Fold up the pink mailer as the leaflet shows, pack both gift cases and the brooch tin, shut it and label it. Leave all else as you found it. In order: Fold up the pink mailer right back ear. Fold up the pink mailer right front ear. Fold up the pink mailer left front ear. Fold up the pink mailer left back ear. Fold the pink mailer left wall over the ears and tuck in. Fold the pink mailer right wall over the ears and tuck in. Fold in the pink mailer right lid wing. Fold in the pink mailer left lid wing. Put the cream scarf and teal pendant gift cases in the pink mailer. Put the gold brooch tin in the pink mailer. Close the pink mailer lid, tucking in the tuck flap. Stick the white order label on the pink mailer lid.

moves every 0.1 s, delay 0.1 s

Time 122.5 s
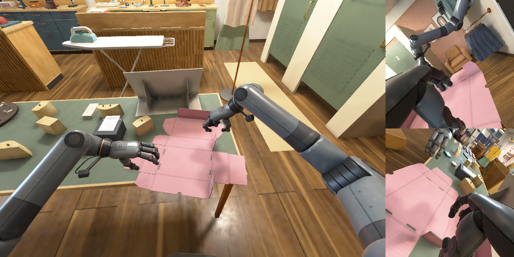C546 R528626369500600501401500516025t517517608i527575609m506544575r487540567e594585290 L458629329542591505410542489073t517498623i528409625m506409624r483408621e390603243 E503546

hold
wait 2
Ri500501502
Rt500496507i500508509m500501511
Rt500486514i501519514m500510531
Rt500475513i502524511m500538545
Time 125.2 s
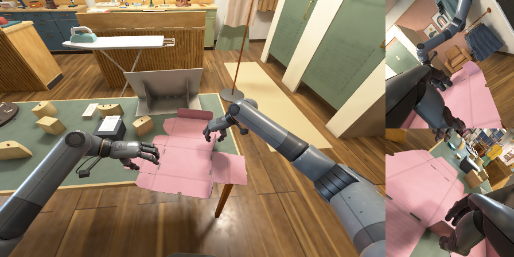C546 R528643371501600505401501516033t517523623i526572625m506572624r487540566e591592289 L458630330542591505410542489073t517498623i528409625m506409624r483408621e391603244 E503546

Ri500501500
Rm500501501
R500500500t500501501i500498501m500498501
Rt500504500i500496500m500496500
Ri500495500m500495500
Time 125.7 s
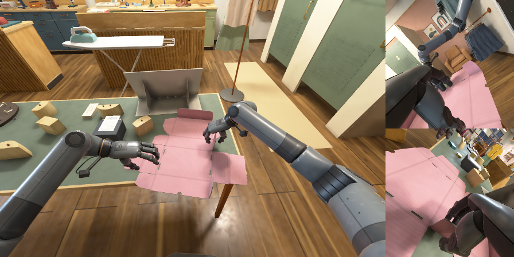C546 R528645371501600505401500516033t517522624i526572625m506572625r487540567e590592288 L458630330542591505410542489073t517498623i528409625m506409624r483408621e391603244 E503546

Rt500505500i499494500m500495500
Rm500495500
Rt500503500i499495500m500495500
Rt500504500i499494500m500495500
Rt500504500i499494500m500495500
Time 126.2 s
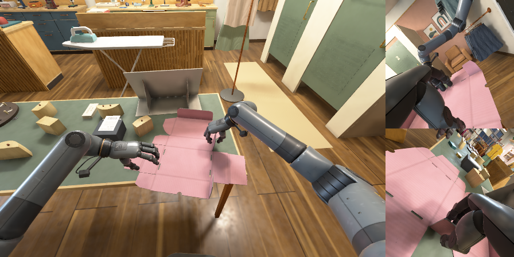C546 R528645371501600505401500516019t517528623i525564625m506564625r487540567e590592288 L458630330542591505410542489073t517498623i528409625m506409624r483408621e391604244 E503546

Rt500504500i499494500m500495500
Rt500504500i499494500m500495500
Rt500504500i499494500m500495500
Rt500504500i499494499m500495500
Rt500504500m500495500
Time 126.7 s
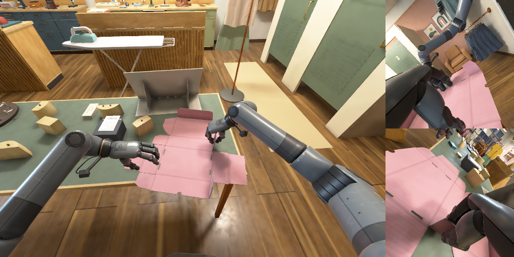C546 R528645371501600505401500516004t517534624i524554625m506556625r487540567e590592288 L458630330542591505410542489073t517498623i528409625m506409624r483408621e391604244 E503546

Rt500505500i500498500m500496500
Rt501509497i500494498m500496498r500500499
Rt502519492i499489495m500492495r500500497
Rt504527487i499485493m500488492
Rr500500497
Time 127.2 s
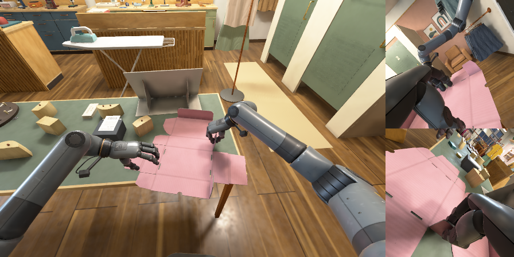C546 R528645371501600505401500516000t517537623i524552625m506552624r487540565e590592288 L458630330542591505410542489073t517498623i528409625m506409624r483408621e391604244 E503546

Ri499484493m500488493r500500497
Rt504525489r500500497
Rr500500497
hold
Rr500500497
